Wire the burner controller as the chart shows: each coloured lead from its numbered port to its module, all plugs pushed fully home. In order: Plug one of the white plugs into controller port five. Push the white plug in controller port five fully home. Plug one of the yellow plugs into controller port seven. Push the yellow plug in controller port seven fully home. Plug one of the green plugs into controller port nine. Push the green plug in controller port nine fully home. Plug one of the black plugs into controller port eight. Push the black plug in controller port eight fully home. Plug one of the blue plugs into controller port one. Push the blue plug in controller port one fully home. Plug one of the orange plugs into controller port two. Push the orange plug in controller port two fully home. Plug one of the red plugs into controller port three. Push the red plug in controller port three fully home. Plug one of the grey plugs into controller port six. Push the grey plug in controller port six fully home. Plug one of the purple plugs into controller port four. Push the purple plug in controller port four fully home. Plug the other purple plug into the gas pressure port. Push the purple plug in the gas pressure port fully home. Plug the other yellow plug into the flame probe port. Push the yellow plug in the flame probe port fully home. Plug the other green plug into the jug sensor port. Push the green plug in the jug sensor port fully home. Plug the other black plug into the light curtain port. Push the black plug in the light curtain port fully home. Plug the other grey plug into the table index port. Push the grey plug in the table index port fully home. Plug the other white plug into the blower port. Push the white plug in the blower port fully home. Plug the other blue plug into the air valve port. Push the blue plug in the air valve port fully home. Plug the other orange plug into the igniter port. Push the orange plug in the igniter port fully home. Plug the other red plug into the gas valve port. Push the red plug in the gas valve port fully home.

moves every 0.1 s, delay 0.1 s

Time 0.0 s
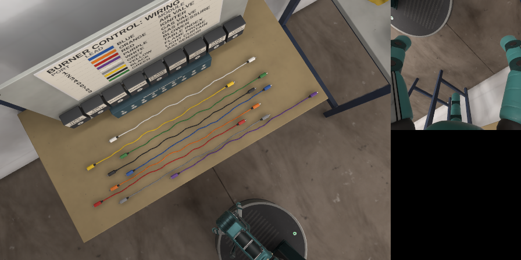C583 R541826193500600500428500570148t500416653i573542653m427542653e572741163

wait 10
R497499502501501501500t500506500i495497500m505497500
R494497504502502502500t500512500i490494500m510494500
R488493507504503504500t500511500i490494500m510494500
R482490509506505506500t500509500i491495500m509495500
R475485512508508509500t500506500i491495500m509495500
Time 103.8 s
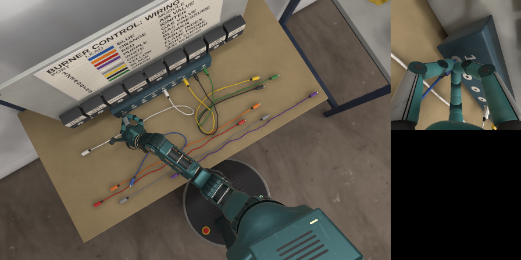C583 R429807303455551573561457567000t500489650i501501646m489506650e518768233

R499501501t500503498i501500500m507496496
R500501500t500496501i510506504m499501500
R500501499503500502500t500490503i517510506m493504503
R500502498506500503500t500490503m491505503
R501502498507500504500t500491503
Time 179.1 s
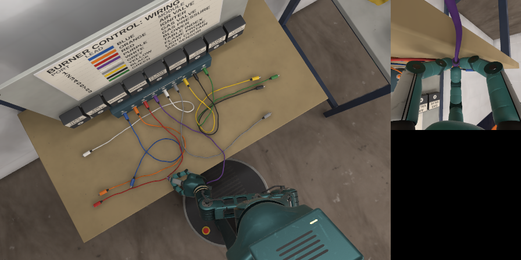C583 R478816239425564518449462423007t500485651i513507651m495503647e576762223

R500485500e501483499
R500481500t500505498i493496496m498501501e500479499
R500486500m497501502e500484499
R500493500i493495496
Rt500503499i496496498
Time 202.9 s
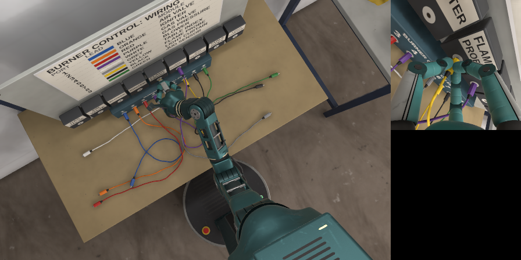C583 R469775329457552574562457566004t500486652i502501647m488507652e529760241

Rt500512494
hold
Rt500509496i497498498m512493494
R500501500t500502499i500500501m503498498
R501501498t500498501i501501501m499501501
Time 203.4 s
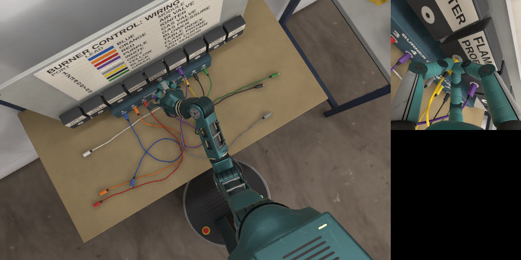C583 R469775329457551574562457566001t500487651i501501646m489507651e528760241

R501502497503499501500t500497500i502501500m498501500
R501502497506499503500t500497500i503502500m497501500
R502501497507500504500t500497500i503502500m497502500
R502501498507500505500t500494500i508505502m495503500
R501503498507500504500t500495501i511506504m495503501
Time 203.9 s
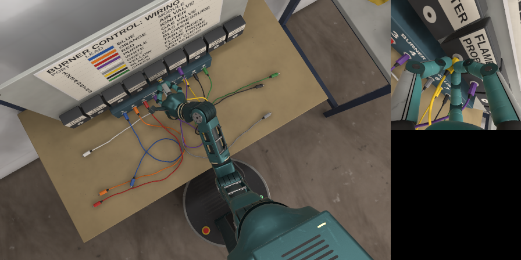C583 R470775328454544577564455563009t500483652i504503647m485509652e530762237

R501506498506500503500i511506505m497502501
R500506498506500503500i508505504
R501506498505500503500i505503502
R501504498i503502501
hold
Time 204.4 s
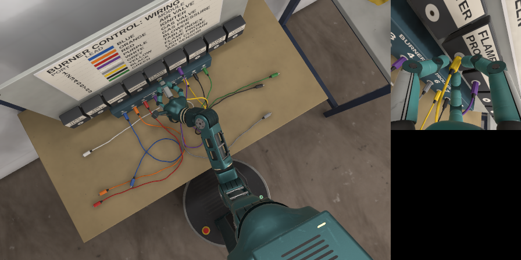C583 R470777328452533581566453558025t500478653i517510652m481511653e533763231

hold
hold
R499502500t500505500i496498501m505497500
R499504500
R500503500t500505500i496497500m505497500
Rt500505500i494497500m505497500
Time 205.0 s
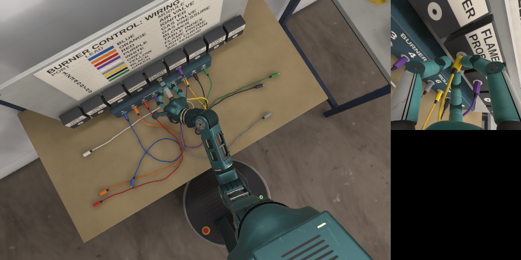C583 R470778327452533581566453558018t500483653i515509653m485509653e533763230

Rt500505500i499499499m505497500
Rt500505500m503498499
Rt500501499i496498498
Rt500509495i484491492m514492492
Rt500516490i476486485m523487485
Rt500517490i476486485m524487484
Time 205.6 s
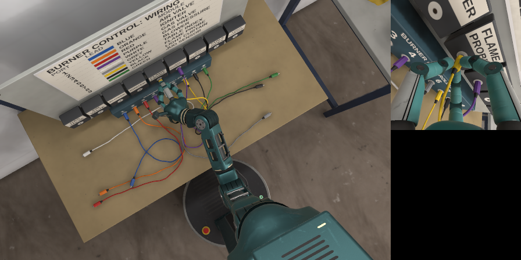C583 R470778328452533581566453558011t500487652i513508653m488507653e533763230

R500501500500500500500t500517490i475486484m525486483
Rt500519489i473484481m527485480
Rt500522487i470483477m531483476
R499501501498500499500i470483477
R498501503
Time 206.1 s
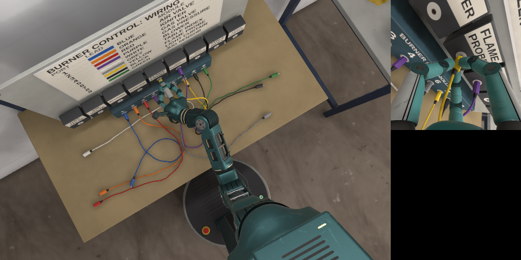C583 R470778328452532582566453558009t500489651i512507652m489507653e533763230

R497501505498499499500
R496502507
R495502509
R494502510
R493502511
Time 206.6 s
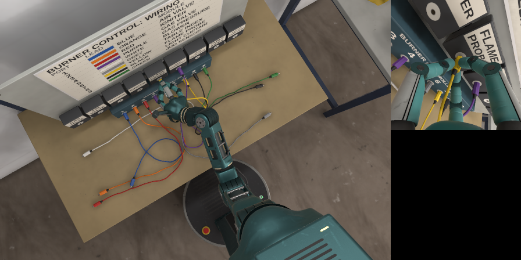C583 R470778328451534581565453559009t500489651i512507652m489507653e532763232

R492502512
R494502510
R495503509
R498503504
R501503499
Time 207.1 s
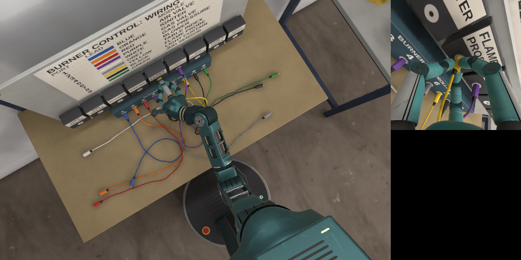C583 R469778329451534580565453559008t500489651i512507652m489506652e532762234

R502503498
hold
hold
Rt500517490i476486484m523487484
R501502498t500506497i491495496m509495496
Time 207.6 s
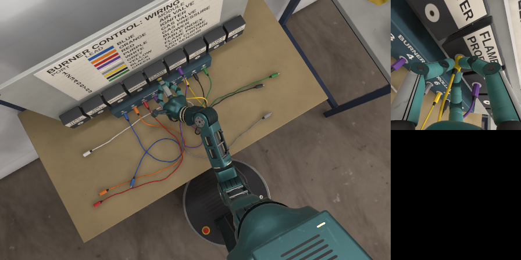C583 R469778329451534581565453559009t500489651i512507652m489506652e532763232

R502502497t500499500i501500500m499500500
R502502496t500499500
R503502495t500499499i501501499m499501499
R503501495t500498500i500500499m499501500
Rt500494500i503502499m495503500
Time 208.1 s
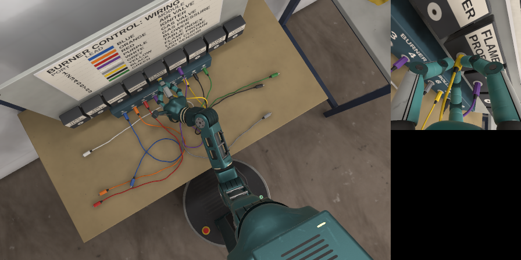C583 R470778328451534580565453559014t500487652i516509653m487507653e533763231

Rt500494501i503502499m495503500
Ri503502499
Rt500498501i501500500
R501498499t500498500
R505490493
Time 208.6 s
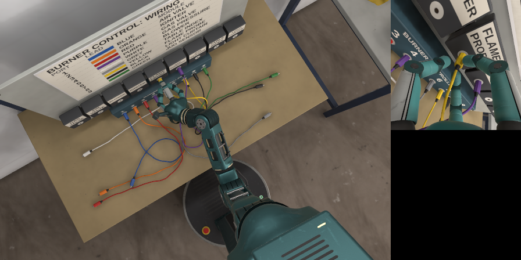C583 R470778327452535580565453560025t500481652i519511652m482510653e533763231

R510483485498501499500
R519480474495503497500
R529483465492506495500
R539487459489509493500
R547492458487513491500
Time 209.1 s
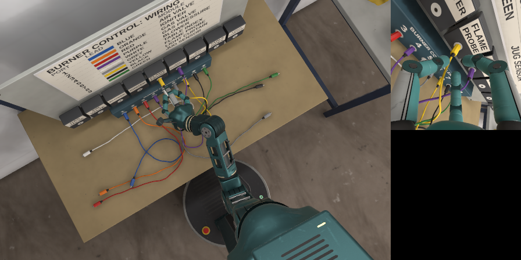C583 R478771317456541580566454560025t500479652i519511652m482510653e536764224

R553497463485518490500
R556502472484521490500
R555508490484524491500
R553513510486526492500
R549517530488527493500
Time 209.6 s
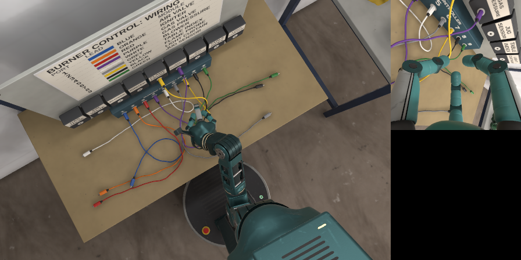C583 R505771301489566575576457549025t500479652i519511652m482510653e539764215

R547520542490527495500
R546522546494528497500
R546524544499529498500
R546526537504530499500
R545529531507531499500
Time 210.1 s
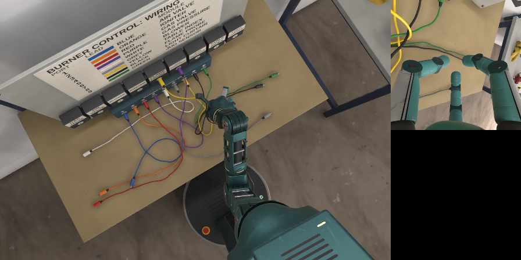C583 R531782320527575560589457515025t500479652i519511652m482510653e537763231

R545531528509531498500
R545533528510531498500
R546533530509530498500
R545532532508529499500
R540527529507525499500
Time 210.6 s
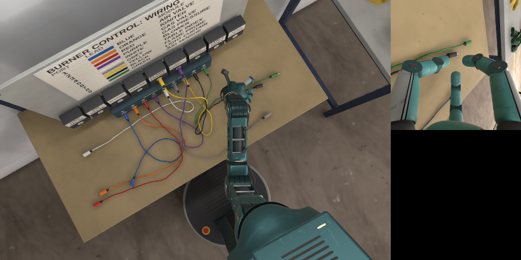C583 R555797335558567546581456461025t500479652i519511652m482510653e537762237

R533522524506521499500
R524516517505515500500
R517511512504510500500
R509506506
R503502502
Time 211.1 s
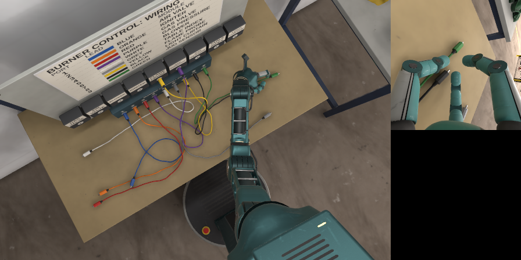C583 R571808346572563529562461432025t500479652i519511652m482510653e539757251

hold
R500500500500500500500
hold
hold
R510503504
R521507509500501500500
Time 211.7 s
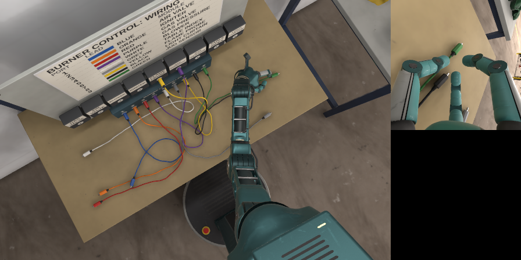C583 R572808346572563529561461431025t500479652i519511652m482510653e539757252

R528512511
R526516511500501500500
R518517507
R509515504
R503510501
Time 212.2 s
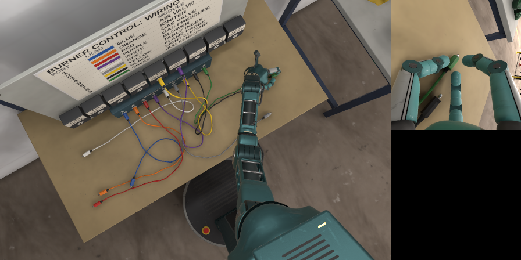C583 R583814351573563527560461430025t500479652i519511652m482510653e543753260

hold
hold
Rt500500501i498499500m501499500
Rt500502501i496498500m503498500
Rt500502501
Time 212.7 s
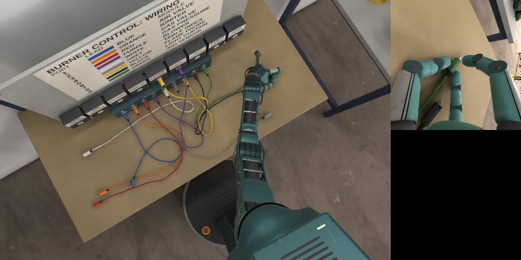C583 R584816352573562528560461430022t500481651i518511652m483510652e544752262

Rt500502501i496498500m503498501
Rt500499500i498499499m501500499
Rt500503499i494496497m506497497
Rt500507497i490494494m511494494
Rt500508496i489494493m512493493
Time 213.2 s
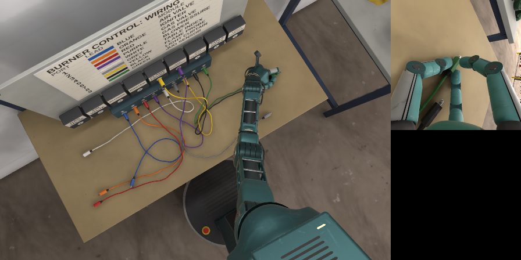C583 R584816352573562528560461430014t500484651i513507651m486508652e544752262

Rt500508496i492495495m512493493
Ri496498498
Ri498499500m512493494
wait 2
R498494499500499500500
R496485499499497500500
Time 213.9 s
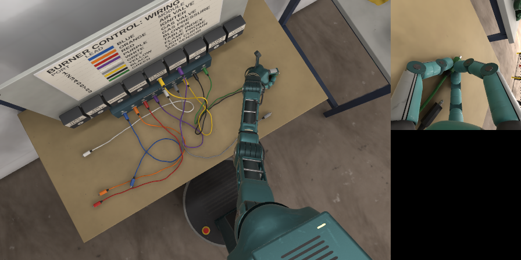C583 R584816352573562528560461430006t500486651i504503647m487507651e544752262

R487476501498490497500t500507497i499500500m510494495
R478473501497483495500t500505498i502501501m508495496
R469473500497478493500t500506498i501500501m509494496
R464474499497475493500t500507497i499500500m510494495
R460476496497474495500t500509496i497498498m511493494
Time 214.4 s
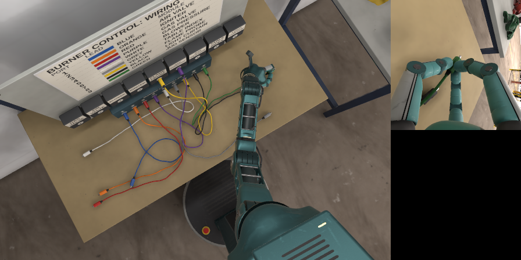C583 R576805352569559541571455446007t500485651i505503648m487507652e542756254

R458477495497473496500m511493493
R457479493497473497500m511493493
R457479492497473497500m511492493
R458480493497474496500m511493493
R459480494498474496500
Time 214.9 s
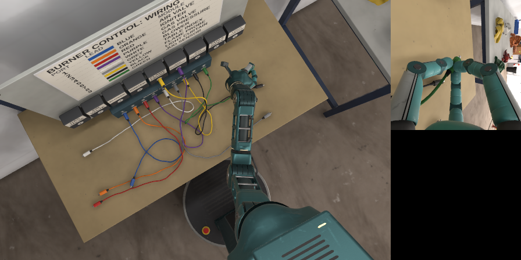C583 R554793350547558567584447486006t500485652i504502647m487507652e539760243

R459480494498473496500
R458479493498473496500
R458479493498473496500i499499499m511492493
R460480494498473496500m511492494
R462481495497473497500m511492494
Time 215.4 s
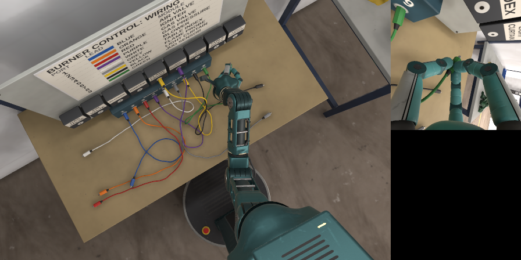C583 R531783346516557580576441527006t500485652i504502647m487507651e537761242

R464482495497473498500i499499500m511492494
R467483496498474499500t500509495m511492493
R471487497498476499500m511492493
R477495503499483499500t500508496i501500500m509493494
R483502508499491499500t500506498i503501502m507494496
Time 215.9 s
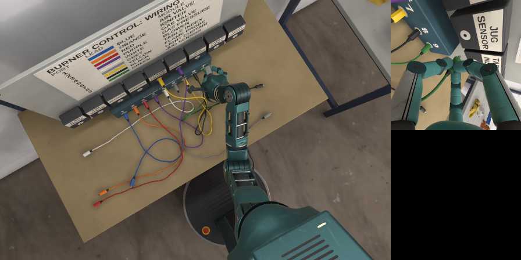C583 R512774343481560577553440560006t500485651i504502647m487507652e536758250

R490505507499496500500i503501502m507494496
Rt500506497i502500501m507494496
Rt500504498i503502501m503496498
Rm503496498
Rm503496498
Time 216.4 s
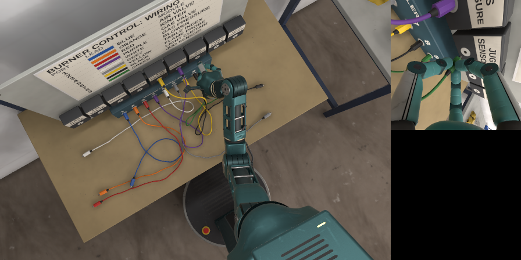C583 R507775346474561575547440565008t500485652i507504649m487507652e535756254

Rm504496497
R499500502500501500500i499499500m505495497
R498500504500502500500m505495497
R497499506500502500500i499499499m505495497
R496499507500502500500m505495497
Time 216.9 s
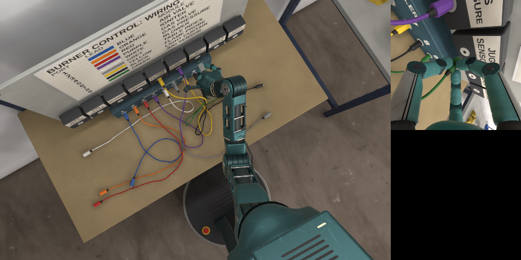C583 R507775346475561575548440564010t500485652i508505650m487508652e535756254

R496500506t500505498m505495498
R497501505501500500500m505495497
R498500504503499501500m505495497
R499500502506498503500m505495497
R500501501507497505500m505495497
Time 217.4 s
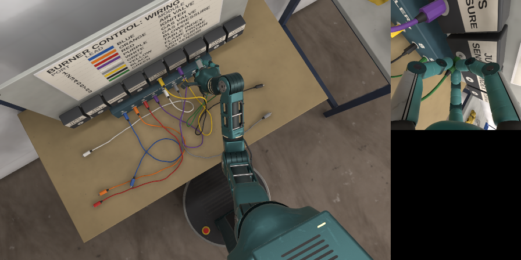C583 R505775349476560576549440563009t500485652i507504649m487508652e534755256

R500501501508496505500t500506497i498499499m507494496
R499501502507497503500t500505497i500500501m505495497
Rt500506497i499499499m506494496
R498500504501500501500t500507497i498499499m508493496
R497500504t500508496i496498497m510492494
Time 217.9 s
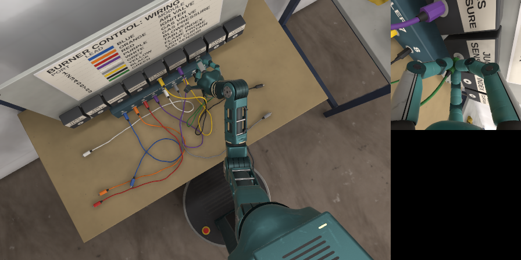C583 R505775349469550581550436558009t500485651i507504649m487508651e536758251

R497500505t500509495i495497497m511491493
R496500506t500511495i495497497m513490493
R496500507m513490493
Ri496498498m513490492
R497500505t500511495m513490492
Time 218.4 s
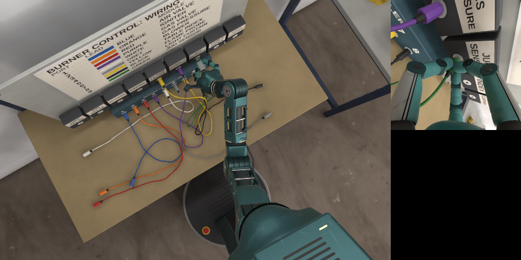C583 R505775350469550581551437559005t500486651i503502646m487507651e536757252

Rm513490492
Rm513490492
Rm513490492
R498500503t500506498i498499499m507495497
R500500500t500501500i499500500m501500500
R501501499502499501500t500499500i501501500m499500500
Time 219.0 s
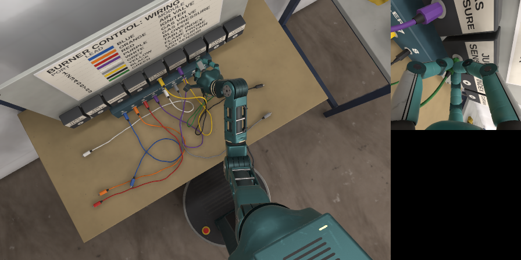C583 R505775350469550581551437558005t500486651i503502646m487507651e536757252

R501502499504498502500t500499499i502501500m499501499
R501501499506498503500t500498499i503502500m499501499
R501501498507498504500t500497500i503502501m498501500
R502502498507498504500t500497500i503502501m498501500
R502504498506498503500i506503502
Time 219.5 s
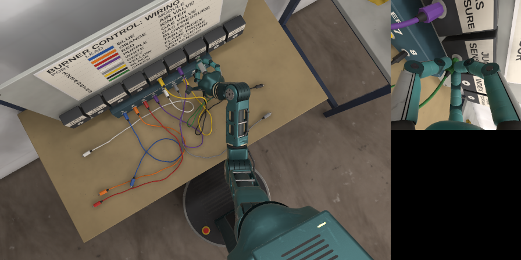C583 R505775350464542584552434555011t500482651i505503646m485509651e537759248

R503505498506498503500t500498501i508505504m498501501
R503506498505498503500t500498501i509505504m498501501
R502505498504499502500i507504504
R501502499i505503502
hold
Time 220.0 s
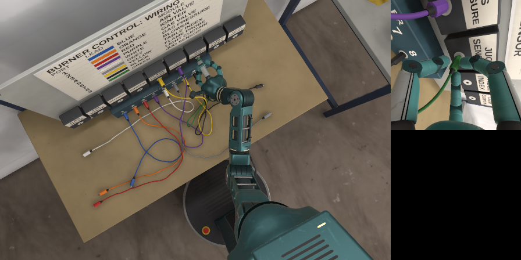C583 R506777349460532586553432550023t500479652i515509651m482510652e538760244

hold
Ri501501500
Rt500499500
R500501500t500502500i498499500m502499500
R500502501t500504500i497498500m504498500
R501503501500499500500
R501502501t500504500i497498500m504498500
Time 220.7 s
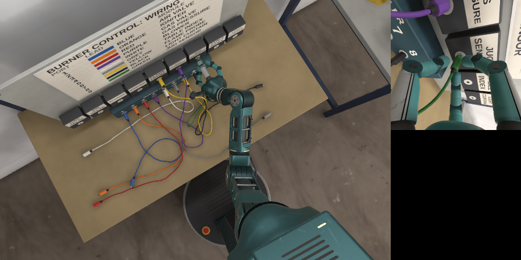C583 R506778349460531586553432550022t500481652i517510652m483510652e538760243

Rt500504500i497498500m504498500
R500500500t500504500i497498500m504498500
Rt500504500i501500500m504498500
Rt500503499i495497498m505497498
Rt500512494i484491491m516491490
